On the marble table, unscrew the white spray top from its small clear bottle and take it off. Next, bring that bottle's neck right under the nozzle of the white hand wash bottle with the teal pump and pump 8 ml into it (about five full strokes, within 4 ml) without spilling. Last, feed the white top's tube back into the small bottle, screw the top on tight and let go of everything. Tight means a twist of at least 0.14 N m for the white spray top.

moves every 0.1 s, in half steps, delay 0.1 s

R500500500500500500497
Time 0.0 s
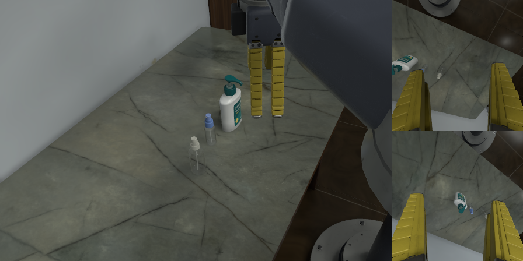C541 R549571446500600500491500400110e569525529 L519575363500600500491500400110e532523278

R493506495500516500500 L497506501506494496500
R483514487500540500492 L493518502512486490496
R472522479500566500500 L489530502519478484500
R463528473500586500490e471546465 L486538503528468478497
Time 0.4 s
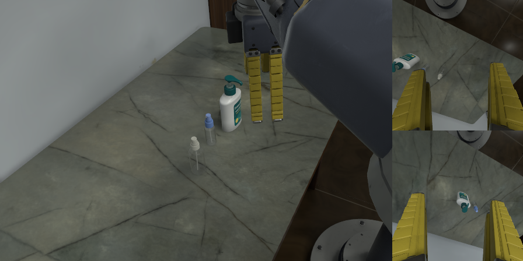C541 R546573444500600500463500407102e566528526 L518579363507599509501509400106e534529275

R458532469500598500500e468556460 L485546505533462476500
R457534466500602500494e469558458 L483550504536460473497
R457532466502602501500e471556457 L483550506537460471500
R457532466501604503495e474556456 L481550505537458471496
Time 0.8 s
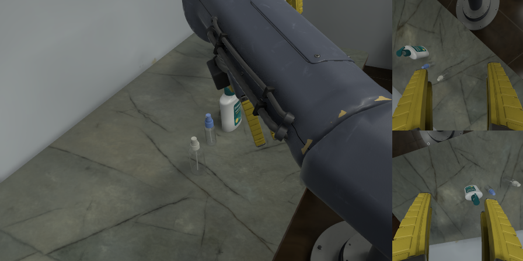C541 R536580437501600500409501458092e560541517 L514589365520591537533529410100e541546266

R457534466499602502500e480556456 L481550504536458473500
R458534469500600500500e482546459 L481546504535460475500
R458532469500600500494e483528461 L481546505538460474497
R457532466501602503500e483514466 L481548505538458474500
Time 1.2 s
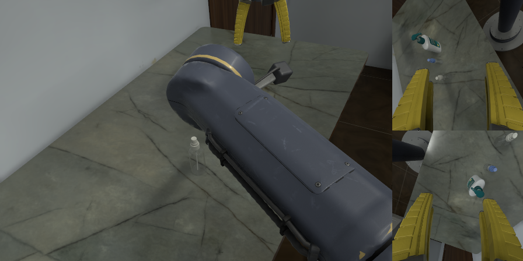C541 R527588430501600500406501533082e555550508 L510599366522573565565540435094e551560260

R457532466501604503495e484514464 L481550505536458473497
R456534468501604503500e484514464 L479548505537458471500
R456534468499604502494e485514462 L479548505539458472496
R457534466499604502500e485512462 L479548505538458474500
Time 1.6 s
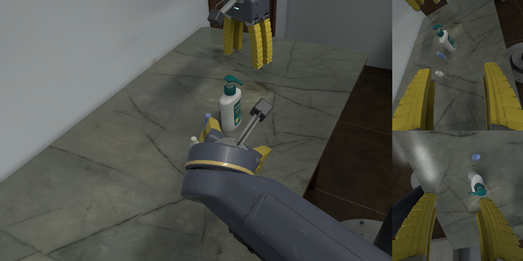C541 R517595423500600500457500590072e552553500 L506610367511548587588536469088e562573256

R459534467500604500495e485508462 L479550505536458473497
R457532466500604500500e485506460 L479550505537458471500
R456532468501604503494e485498460 L479550505539458472496
R456534468501604503500e485496460 L478550507538456474500
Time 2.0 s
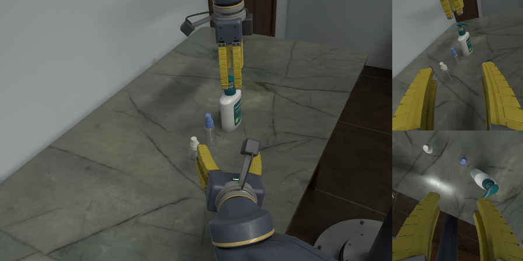C541 R508602416501600500534499594062e548554491 L501620367490523597598518506082e573589258

R457532466499604502494e487504456 L476560519533454476495
R457532466499604502500e490514453 L472574541526452482500
R456534468499604502494e491514451 L472578556517456489496
R456534468501604503500e489508451 L476572562508462497500
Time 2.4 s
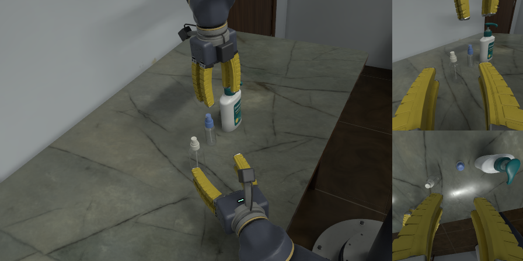C541 R498610408501600500590499543052e545556480 L495635374460507591592500540074e586610270

R457532466501604503494e490510447 L481558555502470501500
R457532466499604502500e492510443 L487540544500478500500
R458532469499600502495e496516443 L492524527498486499500
R460530470499594502500e496512443 L498510512
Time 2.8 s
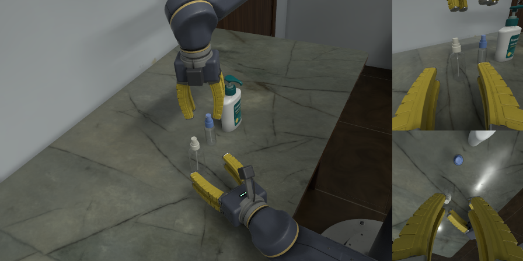C541 R489617401501600500594499467043e543558468 L492645383445507583583500555074e591621282

R468526473499580502497e498510450 L500502504500498500497
R475518482499560502500
R485510490499538502500
R493504495
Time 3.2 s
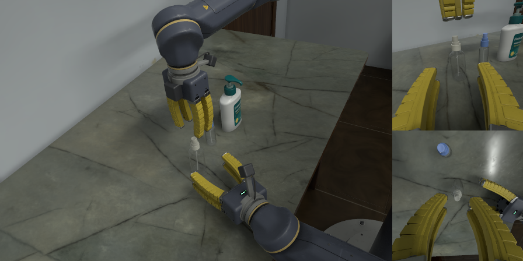C541 R483621397500600500569500428040e543560459 L492646384444507583583500556074e591622283

hold
R500500500500500500500
hold
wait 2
L490504515499502502497
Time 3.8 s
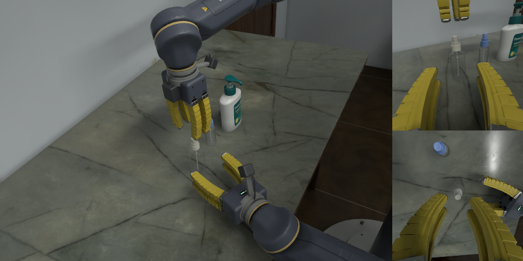C541 R483621397500600500568500427040e543560459 L492645384444507583583500556072e591622283

L480508531499502502492
L474510539500500500500
L474508539500498500488
L476506536
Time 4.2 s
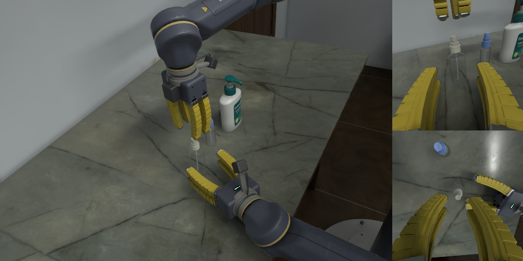C541 R483621397500600500568500427040e543560459 L488647390445507583583500555068e586624291

L480504531500500500493
L482502525
L485502522
L491500512
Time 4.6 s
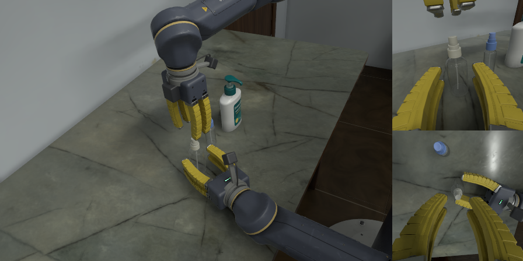C541 R483621397500600500568500427040e543560459 L483648397445506583583500555057e582625296

hold
L500500500
L502500501500500500460
L500500500500500500460
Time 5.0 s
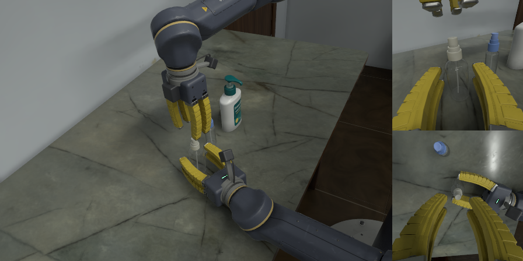C541 R483621397500600500568500427040e543560459 L482648398445506583583500556057e581625297

L500500500500500500460
hold
L500500500500500500460
L500500500500500500460
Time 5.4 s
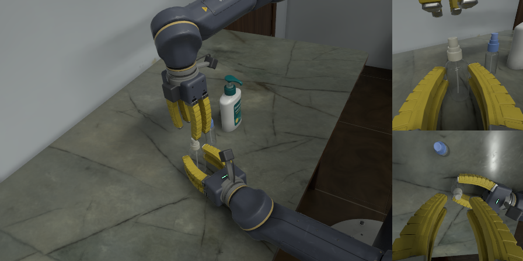C541 R483621397500600500568500427040e543560459 L482648398445506583583500556038e581625297

hold
hold
R500502500500500500497
R500504500500506500500 L500490500500498500500
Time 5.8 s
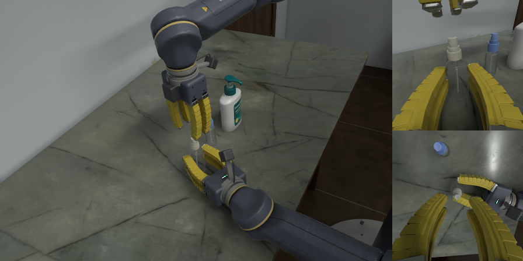C541 R483621397500600500568500427040e543560459 L482648398445506583583500556036e581625297

R500506500500512500500 L500480500501496498500
R500508500500516500500 L500484500
R500508500502518501497 L498494499
R500508500502516501500
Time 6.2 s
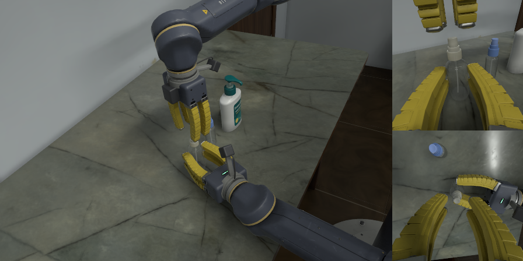C541 R483623397500600500560500420036e544562458 L482645398443507582582500557036e581623295

R500506500500510500500 L500500500
hold
R500500500500502500500
hold
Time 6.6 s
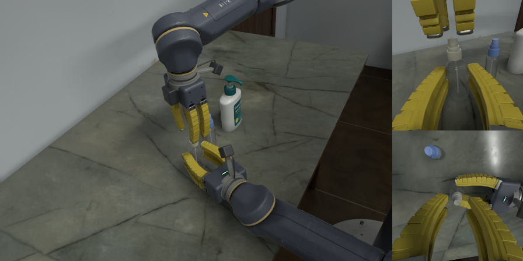C541 R483624397500600500555500417036e544562458 L482645398443507582582500557036e581623295

hold
R500518500500504500496
R499536502500506500493
R499540502500506500500
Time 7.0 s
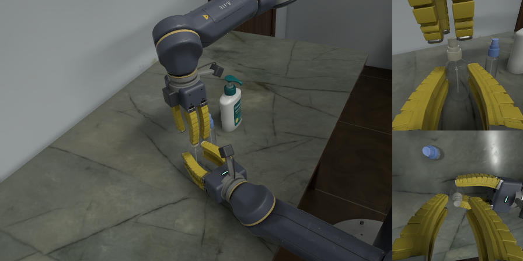C541 R483628397500600500553500415036e545565457 L482645398443507582582500557036e581623295

R498536499500504500489
R500532500
R500528500
R499516502
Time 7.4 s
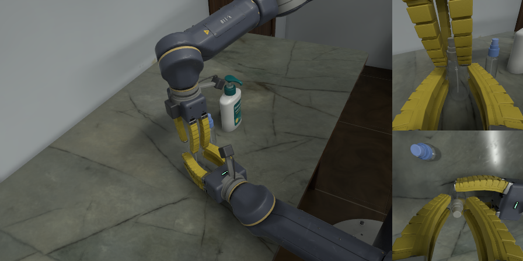C541 R483635397501600500552500414027e546569455 L482645398443507582582500557036e581623295

hold
hold
R500500500500500500473
hold
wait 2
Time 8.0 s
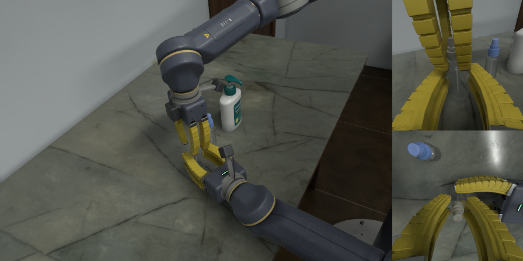C541 R483635397500600500552500414027e546569455 L482645398443507582582500557036e581623295

hold
hold
hold
hold
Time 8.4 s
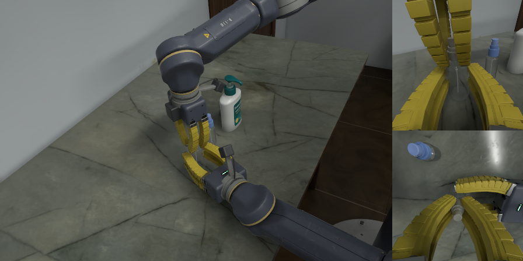C541 R483635397500600500552500414006e546569455 L482645398443507582582500557036e581624295

R500500500500498500500
R500500500500486500500
R500500500500472500500
R500500500500454500500
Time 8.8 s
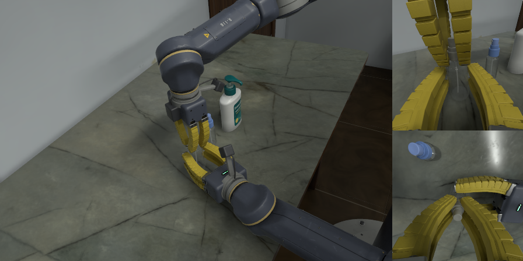C541 R483635397500600500557500418004e546568455 L482645398442507582582500558036e581624295

R500498500500438500500
R500498500500420500500
R500500500500404500500
R500500500500398500500
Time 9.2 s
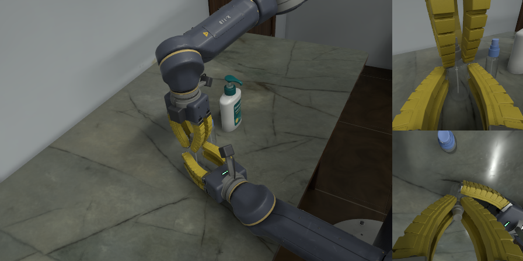C541 R483635397500600500590500457004e544565456 L482645398443507582582500557036e581624295

R500498500500398500500
R502500501498396499500
R500500500498396499500
R500500500500398500500
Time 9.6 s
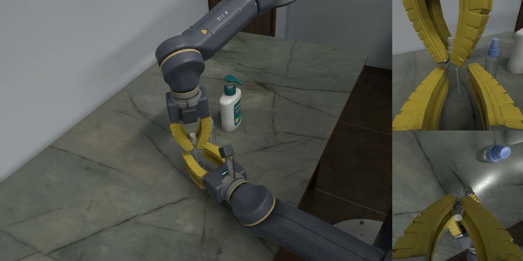C541 R483635397500600500594500533004e543560457 L482645398443507582582500557036e581624295

R500498500500396500500
R500498500500396500500e497488501
R500500500500398500500
R500500500500396500500
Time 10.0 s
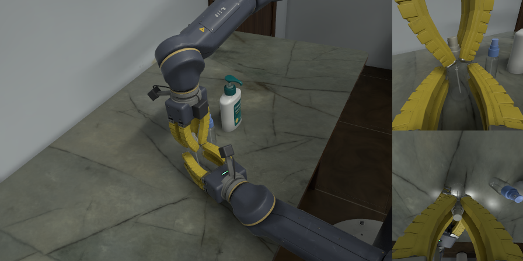C541 R483635397500600500544500590004e542557456 L482645398443507582582500557036e581624295

R500498500500396500500
R500500500500396500500
R500500500500396500500
R500500500500398500500
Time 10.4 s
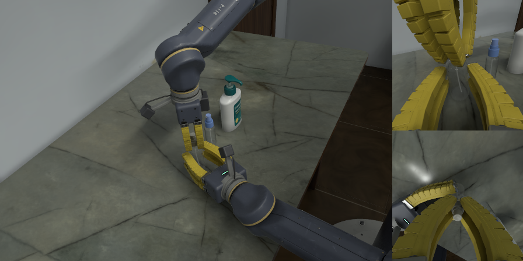C541 R483635397500600500468500595004e541553456 L482645398443506582582500557036e581624295

R500500500500396500500
R500500500500396500500
R500498500500396500500
R500498500500398500500
